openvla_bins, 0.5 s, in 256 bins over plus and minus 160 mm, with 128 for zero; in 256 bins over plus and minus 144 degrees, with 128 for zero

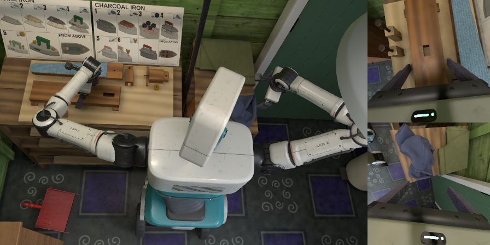R 343 -129 1370, -3 8 100, 35 -93 9, 128. L -484 -134 1524, -44 36 82, 2 -91 41, 122. Base. Camera 1425, 11 -41 -91

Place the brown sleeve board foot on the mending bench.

128 128 128 128 128 128 255 128 127 126 128 128 128 179 128 128 128
